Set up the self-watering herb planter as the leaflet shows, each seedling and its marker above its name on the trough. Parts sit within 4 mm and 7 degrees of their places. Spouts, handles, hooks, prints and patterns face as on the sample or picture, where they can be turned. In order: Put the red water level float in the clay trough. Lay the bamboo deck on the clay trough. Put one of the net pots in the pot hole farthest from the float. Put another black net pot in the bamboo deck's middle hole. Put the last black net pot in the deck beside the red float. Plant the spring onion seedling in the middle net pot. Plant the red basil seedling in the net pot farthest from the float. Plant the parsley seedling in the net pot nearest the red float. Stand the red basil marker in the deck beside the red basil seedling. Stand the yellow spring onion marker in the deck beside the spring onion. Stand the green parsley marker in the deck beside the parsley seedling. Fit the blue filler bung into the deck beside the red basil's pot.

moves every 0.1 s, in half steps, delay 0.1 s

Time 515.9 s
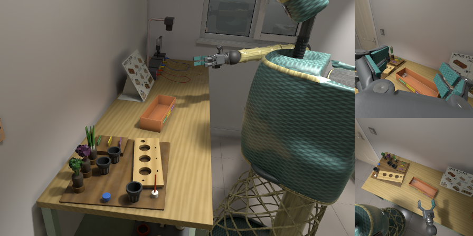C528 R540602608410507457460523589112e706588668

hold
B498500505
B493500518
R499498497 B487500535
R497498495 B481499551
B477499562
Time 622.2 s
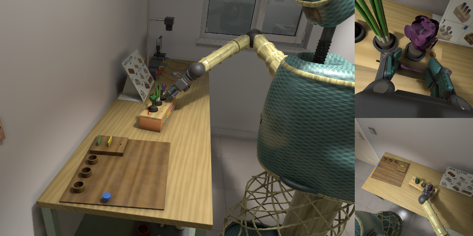C528 R501657610437576514522499598066e628576672

hold
hold
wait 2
R499498497
hold
hold
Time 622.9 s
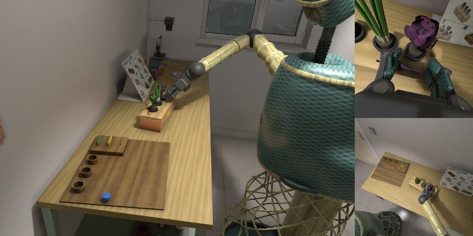C528 R501657610437576514522499598066e628576672

R501500498
hold
R503496499
R508488496
R521472494
R535452490
R544434481
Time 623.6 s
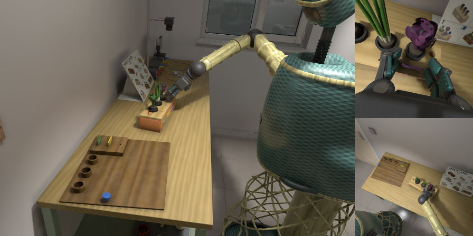C528 R503654610437576514522499598066e630576673

R544424468
R524428445
R499442424500498500500e454456485
R468460404500496500500
R446476392500494500500
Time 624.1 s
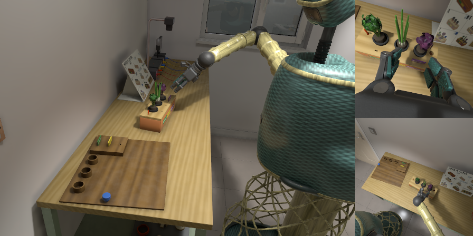C528 R510636598436575514521500598066e633570672

R434486386501492503500
R432490386501492503500
R431494388499492502500e370456433
R431494388499492502500e376468429
R430498385499492504500
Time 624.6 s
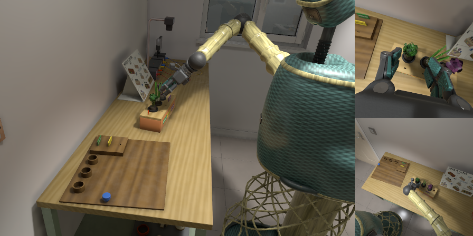C528 R494632569435575511515499599066e598552657

R431500388499492504500
R431502388499492504500
R431506388499492502500
R429510387499492502500
R429512387499492504500
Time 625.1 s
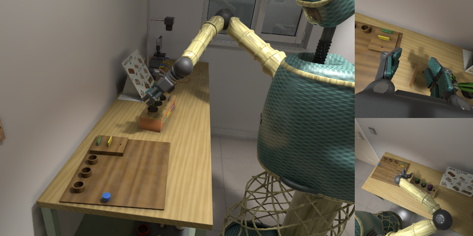C528 R475633539433574506509500600066e568547634

R429518395501494504500
R424526402501494503500
R418542415499494502500e425542421
R416560435
R416578460
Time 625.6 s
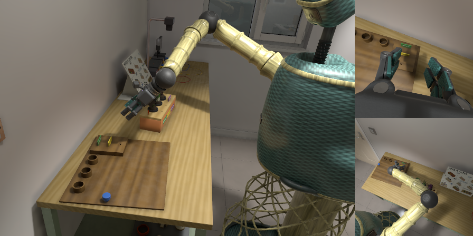C528 R455640511432573503503499600066e545551609

R418584480499498502500
R431576493
R449560502
R469538505
R484518505
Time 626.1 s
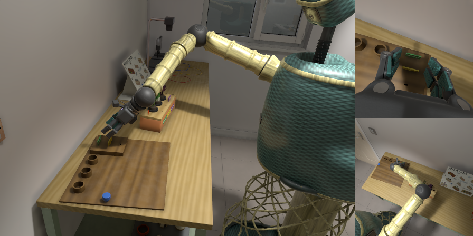C528 R436659505432573502502500600066e533566597

hold
hold
hold
hold
hold
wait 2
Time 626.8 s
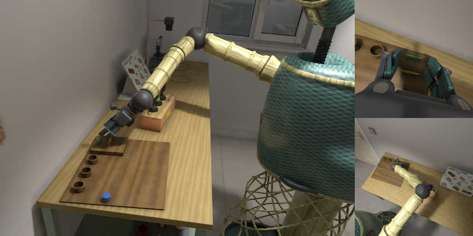C528 R434661505431573501502500600066e532568597

R499500502
R501500503
hold
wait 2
R503508499
R503518499
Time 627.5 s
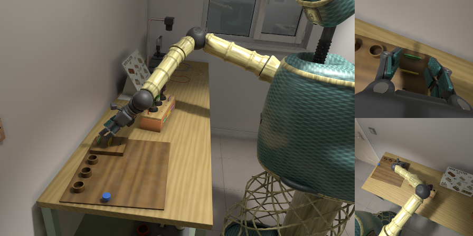C528 R434662506431573501502500600066e532568597

R504530499
R504536499
R503532499
R501524498
R500510500
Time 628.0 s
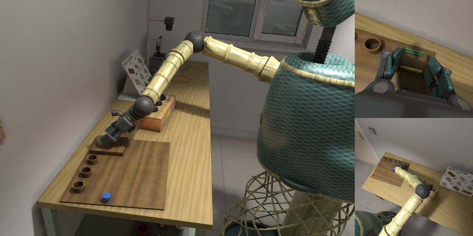C528 R435670505431573501502500600066e531573597

hold
hold
hold
R501500498500500500486
hold
hold
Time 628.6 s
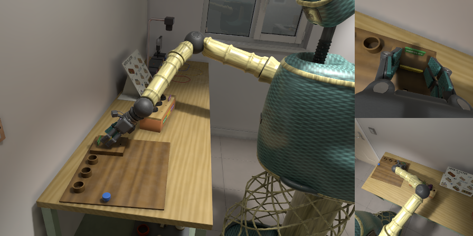C528 R435670505431573501502500600066e530574597

hold
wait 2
R499496502
R499488502
R502472501
R506456500
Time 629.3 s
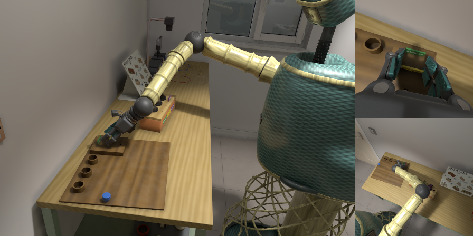C528 R435670505431573501502500600054e531573597

R515440500
R525430500
R536420505
R548420513
R559428534500502500500
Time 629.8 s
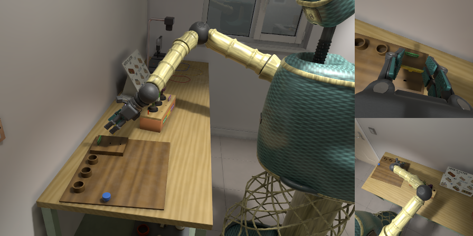C528 R442651506431572501502500600054e535562600

R567440553500504500500
R574458576500506500500
R580470591500506500500
R582478598501508498500
R583482600501508498500
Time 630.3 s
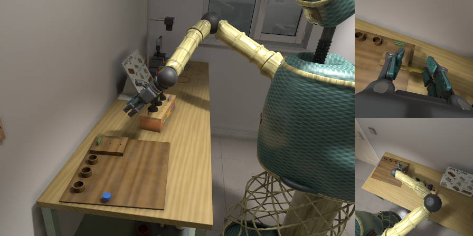C528 R461638524431572504506500600054e551551618

R583486602501508498500
R584488605501508498500
R584490605501510498500e600508589
R585494603501510498500
R585498603501510498500
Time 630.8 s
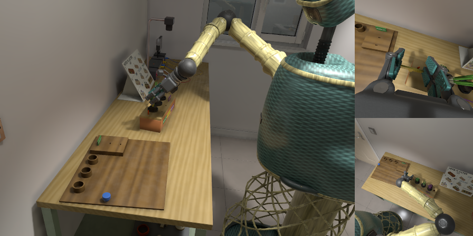C528 R483634551431572509513500599054e575549642

R583498602500508500500
R579504601500508500500
R573508599501508498500
R551516584501506498500
R530524569501504498500
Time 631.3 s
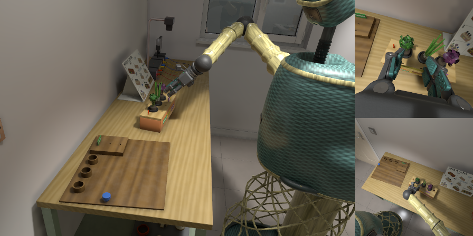C528 R504635578432572513520500598054e607557662

R508528547
R492528531
R481530519
R475530511500502500500
R472530508
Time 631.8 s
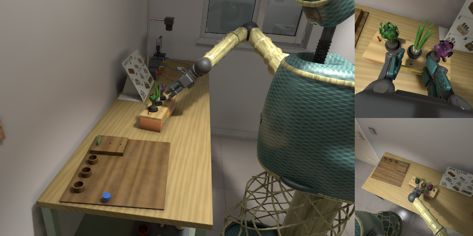C528 R504642588433573514521500598054e617564667

R473526506
R475524505
R480520504e484514499
R487514502
R491508501
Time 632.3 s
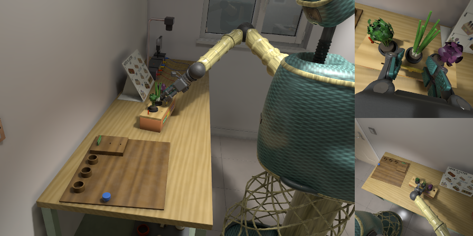C528 R497649590433573515522500598054e611567666

hold
hold
hold
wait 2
R503506499
R503512499
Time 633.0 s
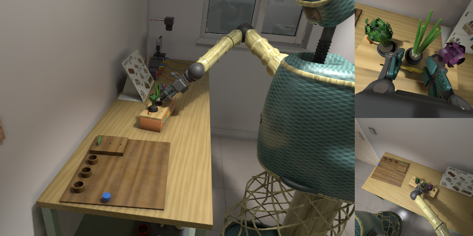C528 R496650590433572515522500598054e610567666

R503518499502498501500
R500520500
R501522498500500500500
R499522497
R501514498
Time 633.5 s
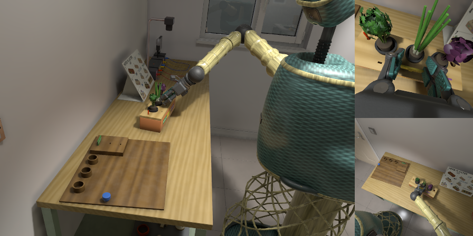C528 R497654590432572515521500598054e609569666

hold
hold
hold
R498500499500500500512
hold
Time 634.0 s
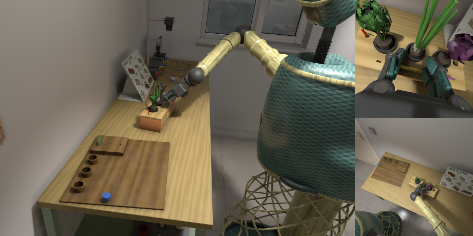C528 R497656590432572515521500598054e608570666

R501500498
hold
hold
hold
hold
R503496499
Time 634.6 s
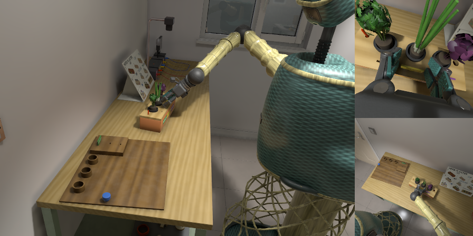C528 R497656590432572515521500598066e608570666

R507488498
R518470495
R530450493
R540428486
R541416477
